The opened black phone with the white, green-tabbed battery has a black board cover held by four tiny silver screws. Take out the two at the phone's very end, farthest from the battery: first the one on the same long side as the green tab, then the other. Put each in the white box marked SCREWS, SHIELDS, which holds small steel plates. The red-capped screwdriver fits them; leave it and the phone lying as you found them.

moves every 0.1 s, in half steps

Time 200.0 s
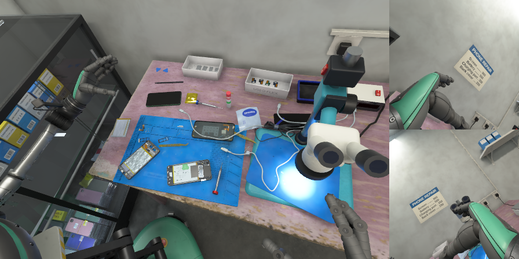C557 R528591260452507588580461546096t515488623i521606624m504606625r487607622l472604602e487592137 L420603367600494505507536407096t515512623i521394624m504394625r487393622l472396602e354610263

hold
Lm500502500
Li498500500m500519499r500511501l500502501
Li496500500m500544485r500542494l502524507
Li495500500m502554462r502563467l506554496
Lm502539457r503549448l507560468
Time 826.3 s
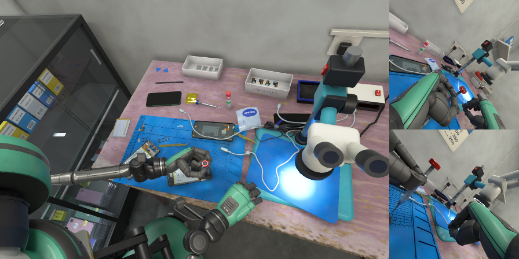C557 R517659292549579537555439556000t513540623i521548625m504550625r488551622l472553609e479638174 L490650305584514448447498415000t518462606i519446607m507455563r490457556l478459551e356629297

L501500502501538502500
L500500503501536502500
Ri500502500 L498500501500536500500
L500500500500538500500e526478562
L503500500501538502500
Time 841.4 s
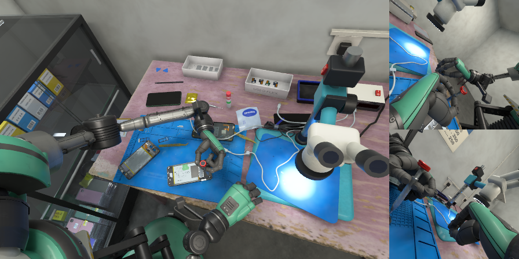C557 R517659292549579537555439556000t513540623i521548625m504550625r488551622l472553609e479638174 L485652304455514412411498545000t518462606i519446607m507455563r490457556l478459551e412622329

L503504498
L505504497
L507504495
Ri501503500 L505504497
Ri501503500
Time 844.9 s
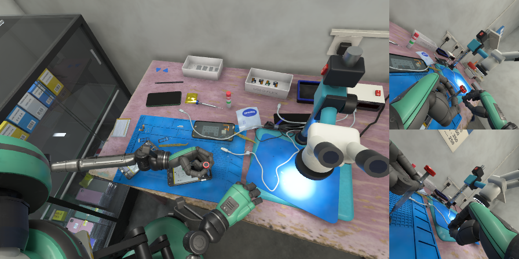C557 R517659292549579537555439556000t513540623i521548625m504550625r488551622l472553609e479638174 L490653304576514437436498423000t519462605i519446607m507455563r490457556l478459551e358628304

Ri500502500 L499504498499468498500
L498502501500468500500
L498502501498470501500
L500504500497470500500
L499504498500468500500
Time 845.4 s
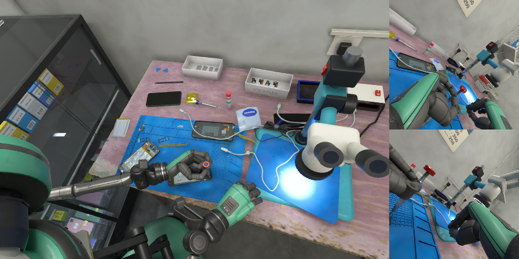C557 R517659292549579537555439556000t513540623i521548625m504550625r488551622l472553609e479638174 L490653305591514461461498408000t519462605i519446607m507455563r490457556l478459551e357633284

Ri501503500 L497504500500470500500
Ri501503500 L498504501500474500500
L498504501500480500500
Ri500503500 L500502500500488500500
Ri500503500
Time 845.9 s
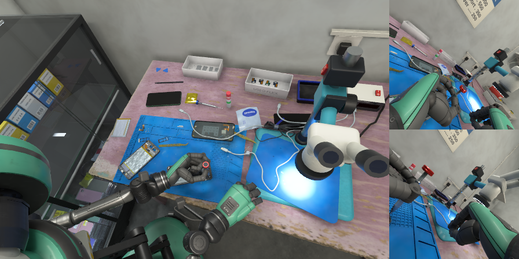C557 R517659292549579537555439556000t513540623i521548625m504550625r488551622l472553609e479638174 L490654306596514478477499403000t519462605i519446607m507455563r490457556l478459551e363634260

hold
hold
L500498500t501485492
L500494500
L500490500
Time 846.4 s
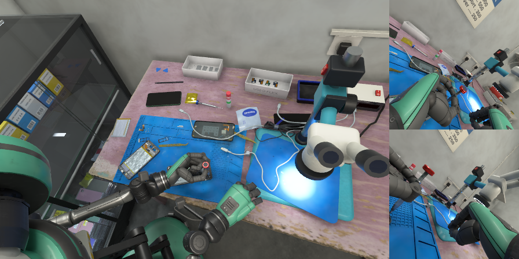C557 R517660292549579537555439556000t513540623i521548625m504550625r488551622l472553609e479638174 L490653306596514478478499403000t518462606i519446607m507455563r490457556l478459551e363634261

L500488500499502498500
L500488500500510500500
Ri500502500 L500488500500518500500
L501490502500526500500
L501492502500534500500
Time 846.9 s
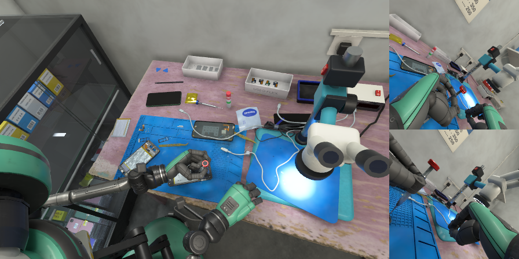C557 R517659292549579537555439556000t513540623i521548625m504550625r488551622l472553609e479638174 L490650305592514463463499407000t518462606i519446607m507455563r490457556l478459551e357633279

L500496500500536500500
Ri501503500 L500500500500536500500
Ri501503500 L501498502500538500500
L501498502501538502500e510470591
Ri500503500 L498500501501536502500
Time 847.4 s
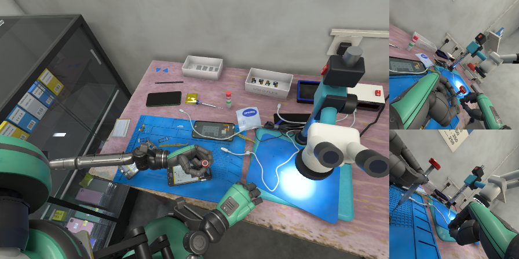C557 R517660292549579537555439556000t513540623i521548625m504550625r488551622l472553609e479638174 L490650304573514434433498426000t518462606i519446607m507455563r490457556l478459551e357626306

L498500501500536500500
L501500502500538500500
L503500500501538502500
L501500502501536502500
Ri500502500 L500500500501536502500
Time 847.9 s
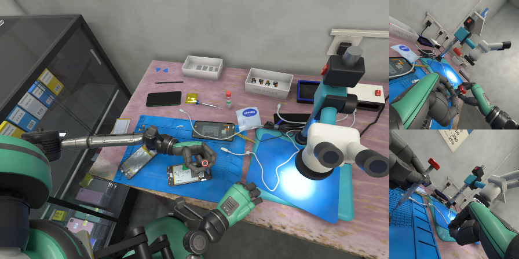C557 R517659292549579537555439556000t513540623i521548625m504550625r488551622l472553609e479638174 L489650304546514412412498453000t518462606i519446607m507455563r490457556l478459551e365622320

L500500500500536500500
L501498502500536500500e547494536
L501498502501536502500
Ri501503500 L501500502501536502500
Ri501503500 L500500500501538502500
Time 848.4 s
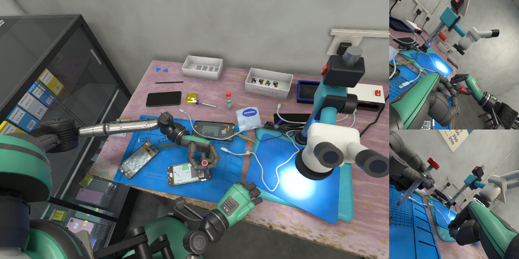C557 R517659292549579537555439556000t513540623i521548625m504550625r488551622l472553609e479638174 L488649304514514402401498486000t518462606i519446607m507455563r490457556l478459551e377621329

L500498500501538502500
Ri500503500 L502498499500536500500
Ri500503500 L502500499500536500500
L502498499500536500500
L502498499501536502500
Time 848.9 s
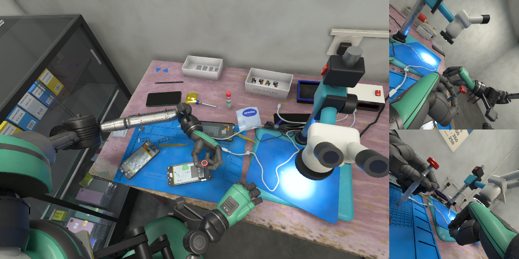C557 R517659292549579537555439556000t513540623i521548625m504550625r488551622l472553609e479638174 L487649303479513403402498521000t518462606i519446607m507455563r490457556l478459551e395622331

L502498499501536502500
L500500500502536499500
L500502500502530499500
L500502497500520500500
L499506498500510500500
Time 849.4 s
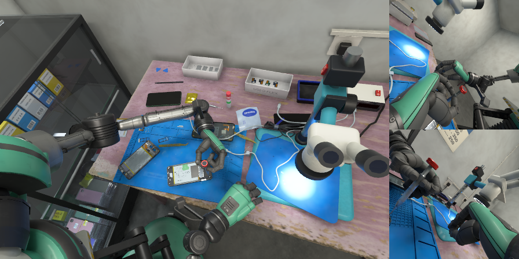C557 R517660292549579537556439556000t513540623i521548625m504550625r488551622l472553609e479638174 L486650303455513412411498545000t518462606i519446607m507455563r490457556l478459551e411622330

L500508500
Ri500502500 L500506500
hold
L500502500
hold
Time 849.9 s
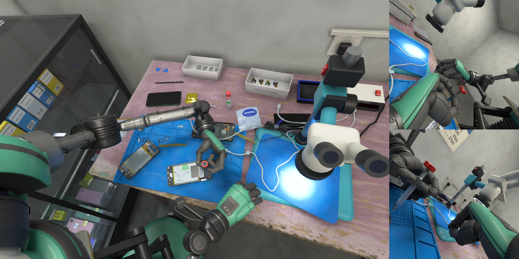C557 R517659292549579537555439556000t513540623i521548625m504550625r488551622l472553609e479638174 L486651304455514412411498546000t518462606i519446607m507455563r490457556l478459551e412622330

Ri501503500
Ri501503500
hold
Ri500503500
Ri500503500
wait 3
L500500500
L500502500
L500504500
Ri500502500 L500504500
hold
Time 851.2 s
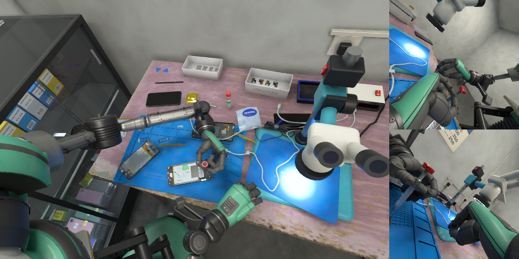C557 R517660292549579537555439556000t513540623i521548625m504550625r488551622l472553609e479638174 L486652304455514412411498545000t518462606i519446607m507455563r490457556l478459551e413622329

L499502498
L500504497
Ri501503500 L502504499
Ri501503500 L502506499
hold
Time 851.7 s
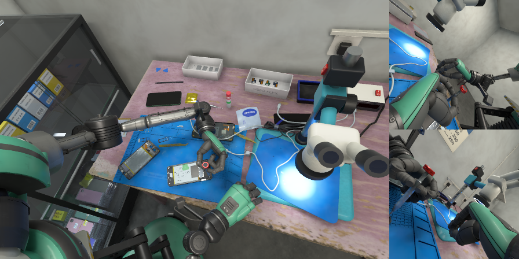C557 R517659292549579537555439556000t513540623i521548625m504550625r488551622l472553609e479638174 L486652303455514412411499545000t519462606i519446607m507455563r490457556l478459551e413622329

Ri500503500
Ri500503500 L500504500
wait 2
L499500498
L499498498
L500494500
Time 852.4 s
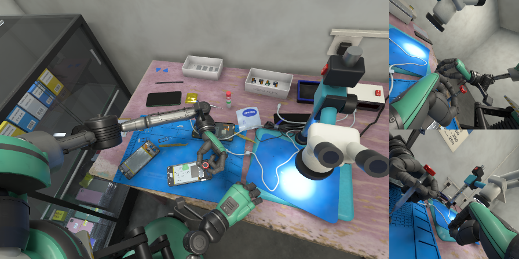C557 R517660292549579537555439556000t513540623i521548625m504550625r488551622l472553609e479638174 L486652303455514412411498546000t518462606i519446607m507455563r490457556l478459551e413622329

L500494500
Ri500502500
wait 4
Ri501503500
Ri501503500
hold
Ri500503500
Ri500503500
hold
hold
L500500500
L500502500
hold
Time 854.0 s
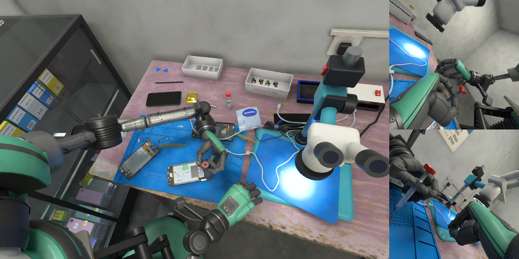C557 R517659292549579537555439556000t513540623i521548625m504550625r488551622l472553609e479638174 L486652303455514412411498545000t518462606i519446607m507455563r490457556l478459551e413622329

L500502500
hold
L500502500
Ri500502500 L500502500
L499504498
L499506498
hold
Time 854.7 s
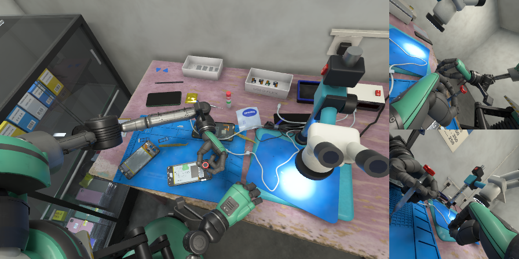C557 R517659292549579537555439556000t513540623i521548625m504550625r488551622l472553609e479638174 L486652303455514412411499545000t518462606i519446607m507455563r490457556l478459551e413622329

hold
Ri501503500 L498504501501492502500
Ri501503500 L498504501501484502500e467500509
L498504501498478501500
Ri500503500 L498504501498472501500
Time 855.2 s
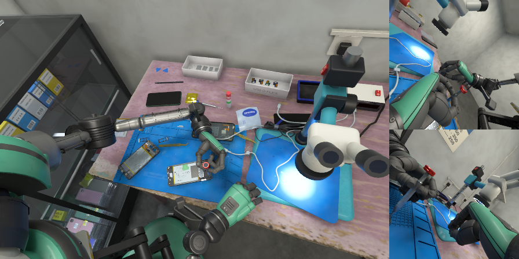C557 R517659292549579537555439556000t513540623i521548625m504550625r488551622l472553609e479638174 L487652303466514407406498534000t518462606i519446607m507455563r490457556l478459551e408622330

Ri500503500 L498504501500470500500
L498504501500470500500
L498504501500470500500
L498504501498468501500
L498504501498468501500
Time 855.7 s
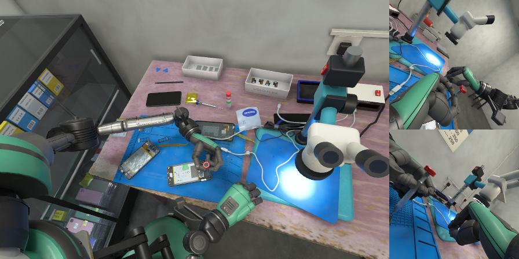C557 R517659292549579537555439556000t513540623i521548625m504550625r488551622l472553609e479638174 L488652303493514401400498506000t519462606i519446607m507455563r490457556l478459551e392623330

L497504500500470500500
L497504500500470500500e447494493
L497504500498470501500
Ri500502500 L498504501497470500500
L498504501499468498500
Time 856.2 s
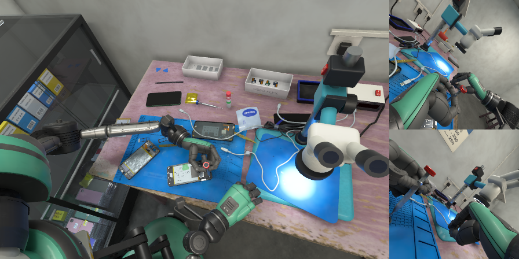C557 R517659292549579537555439556000t513540623i521548625m504550625r488551622l472553609e479638174 L489653303521514403402499479000t519462606i519446607m507455563r490457556l478459551e379622328

L497504500500468500500
L497504500500470500500
L498504501500470500500
Ri501503500 L500504500497470500500
Ri501503500 L499504498497470500500
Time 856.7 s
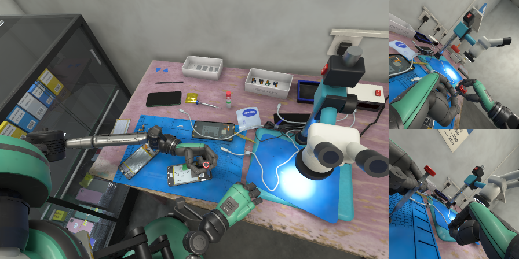C557 R517659292549579537555439556000t513540623i521548625m504550625r488551622l472553609e479638174 L489653304547514413412498453000t519462606i519446607m507455563r490457556l478459551e368623321

L499504498500470500500e468506469
Ri500503500 L498504501500468500500
Ri500503500 L498504501500468500500
L497502500499470498500
L497502500499470498500i504515489
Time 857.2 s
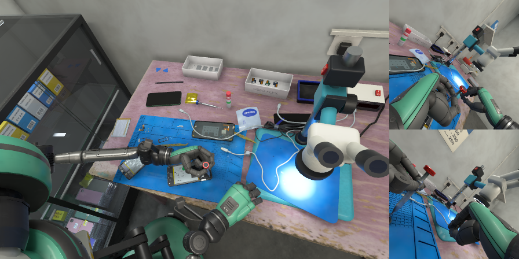C557 R517659292549579537555439556000t513540623i521548625m504550625r488551622l472553609e479638174 L490653304569514429429499430000t519462606i519446607m507455563r490457556l478459551e360626311

L500504500498470501500
L500504500498468501500
L498504501500468500500
L498502501500470500500
L500504500499470498500
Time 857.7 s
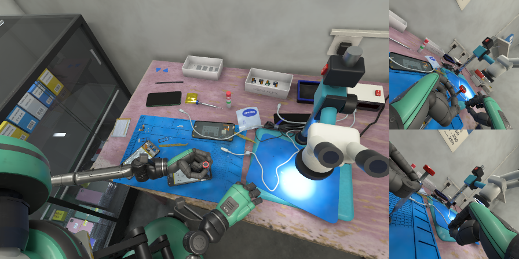C557 R517659292549579537555439556000t513540623i521548625m504550625r488551622l472553609e479638174 L490653305586514451450498413000t519462606i519446607m507455563r490457556l478459551e356631294

Ri500502500 L499504498499470498500
L497504500500468500500
L498504501500470500500
L498504501500474500500
L500504503498480501500
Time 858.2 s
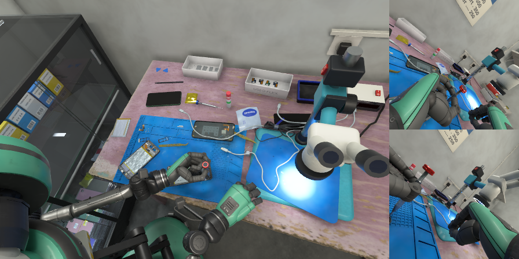C557 R517659292549579537555439556000t513540623i521548625m504550625r488551622l472553609e479638174 L490653305596514474474499403000t519462606i519446607m507455563r490457556l478459551e361634266

Ri501503500 L501504502498488501500
Ri501503500 L500504500
hold
Ri500503500 L498504501
Ri500503500
L498500501
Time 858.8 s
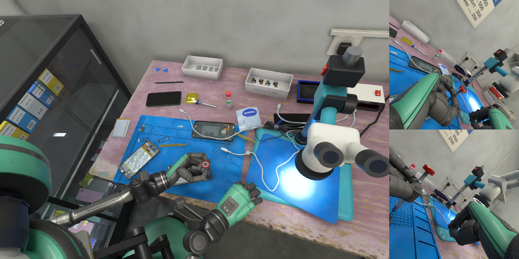C557 R517659292549579537555439556000t513540623i521548625m504550625r488551622l472553609e479638174 L490653306596514477477498403000t519462606i519446607m507455563r490457556l478459551e363634261

L498498501
L500494500
L500490500
L500488500500508500500
L500488500500518500500
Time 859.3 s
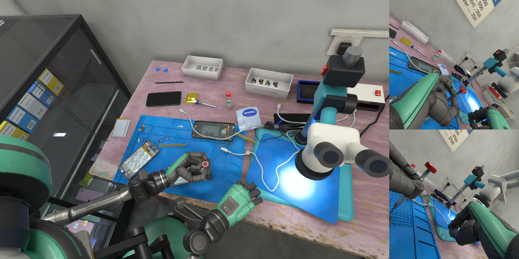C557 R517659292549579537555439556000t513540623i521548625m504550625r488551622l472553609e479638174 L490652305596514475475498403000t518462606i519446607m507455563r490457556l478459551e360634266

L501490502500528500500
Ri500502500 L501492502500534500500
L501494502500536500500
L500498500500538500500
L500500500500538500500
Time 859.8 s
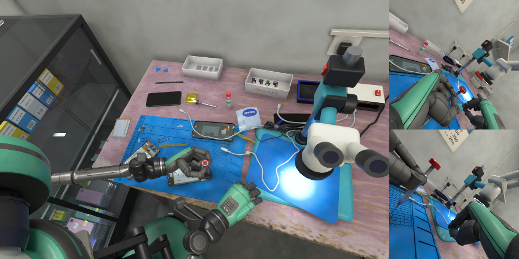C557 R517659292549579537555439556000t513540623i521548625m504550625r488551622l472553609e479638174 L490650305584514447447498415000t518462606i519446607m507455563r490457556l478459551e355629298

Ri501503500 L500500503500536500500
Ri501503500 L501498502500536500500
Ri500503500 L500498500501538502500
L500500500501538502500
L501500502501536502500
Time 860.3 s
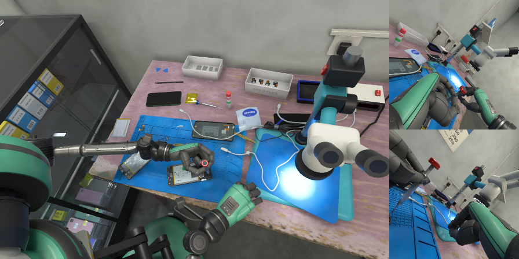C557 R517659292549579537555439556000t513540623i521548625m504550625r488551622l472553609e479638174 L489649304560514422421498439000t518462606i519446607m507455563r490457556l478459551e361622317

L501500502500536500500
L500500500500536500500
L500500500501536502500e542490539
L501500502501536502500
L501500502500538500500
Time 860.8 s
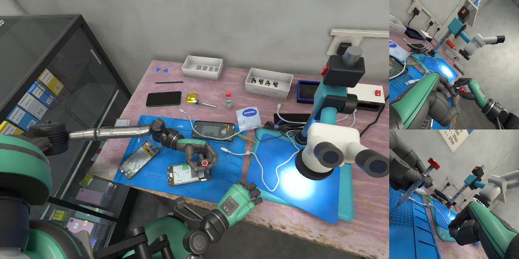C557 R517659292549579537555439556000t513540623i521548625m504550625r488551622l472553609e479638174 L488649304531514406405498469000t518462606i519446607m507455563r490457556l478459551e372620327

L500500500500538500500
L500498500501536502500
L500498500503536500500
L502498499502536499500
L502500499500536500500
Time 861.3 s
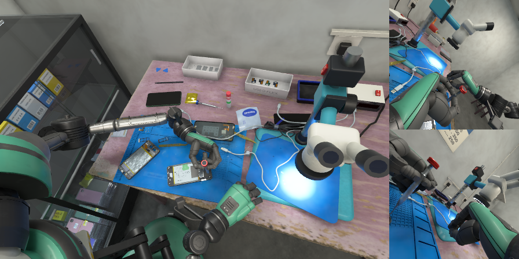C557 R517659292549579537555439556000t513540623i521549625m504550625r488551622l472553609e479638174 L487649303496514401400499503000t518462606i519446607m507455563r490457556l478459551e387622331

L502500499501536502500
L502498499501538502500
L500498500500538500500
L500498500500534500500
L502500499501528502500
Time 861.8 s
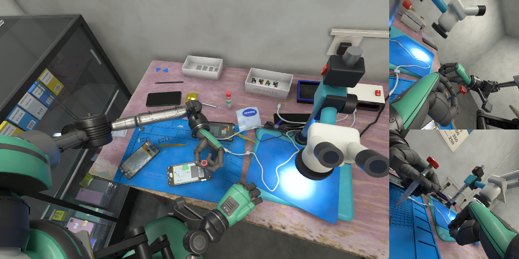C557 R517660292549579537556439556000t513540623i521549625m504550625r488551622l472553609e479638174 L486649304463513408407498537000t518462606i519446607m507455563r490457556l478459551e406622331

L502504499501520502500
L500506500502510499500
L500508500
L499506498
L499504498
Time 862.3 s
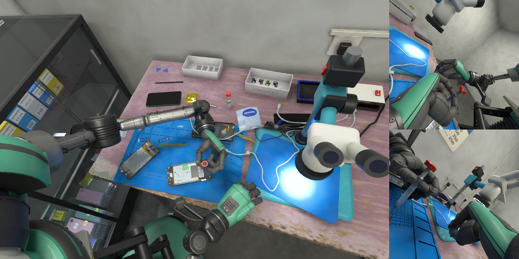C557 R517659292549579537555439556000t513540623i521549625m504550625r488551622l472553609e479638174 L486651304455514412411498545000t518462606i519446607m507455563r490457556l478459551e412622330

hold
L500500500
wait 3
L500500500
L502502499
L502502499
L500502500
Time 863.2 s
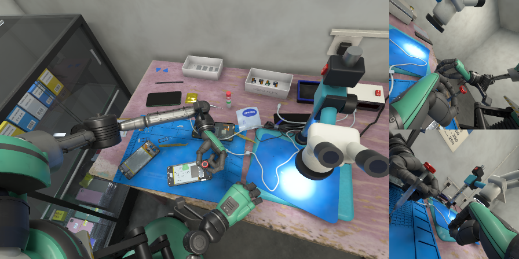C557 R517660292549579537555439556000t513540623i521549625m504550625r488551622l472553609e479638174 L486651303455514412411498545000t518462606i519446607m507455563r490457556l478459551e412622330

L500504500
Ri501502500 L500504500
L500504500
hold
Ri500503500 L502504499
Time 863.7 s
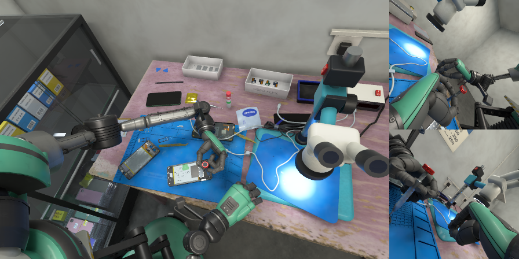C557 R517659292549579537555439556000t513540623i521548625m504550625r488551622l472553609e479638174 L486652304455514412411498545000t518462606i519446607m507455563r490457556l478459551e413622329

Ri500503500
Ri500503500
L499504498
hold
hold
L500504500498492501500e487498506
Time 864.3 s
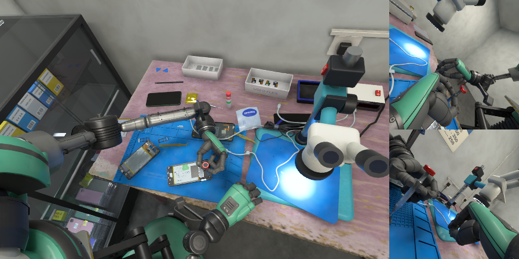C557 R517659292549579537555439556000t513540623i521548625m504550625r488551622l472553609e479638174 L486652303456514411411499545000t519462606i519446607m507455563r490457556l478459551e413622329

L500504500498484501500
L497504502500478500500
L498504501500472500500
L498504501498470501500
L498504501498470501500
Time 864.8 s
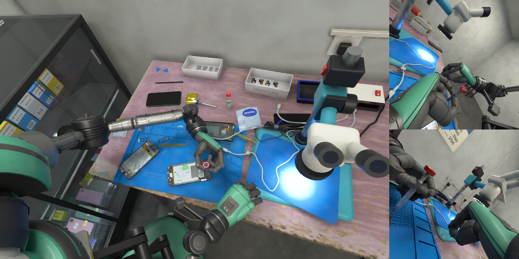C557 R517659292549579537555439556000t513540623i521548625m504550625r488551622l472553609e479638174 L487652303477514404403498523000t519462606i519446607m507455563r490457556l478459551e401623331

L498504501500470500500
L497504500500470500500
L497504500498470501500
L497504500498468501500
L498504501500468500500
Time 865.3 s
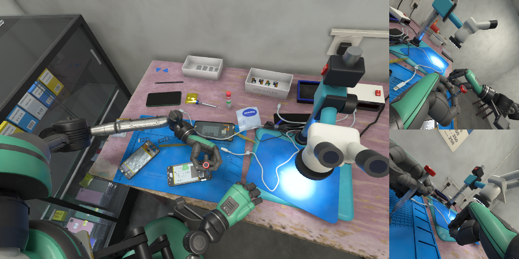C557 R517659292549579537555439556000t513540623i521548625m504550625r488551622l472553609e479638174 L488653303505514401400498495000t519462606i519446607m507455563r490457556l478459551e386623330

L498504501500470500500
L499504498498470501500e454494491
L497504500497470500500
L497504500499470498500
L499504498500470500500
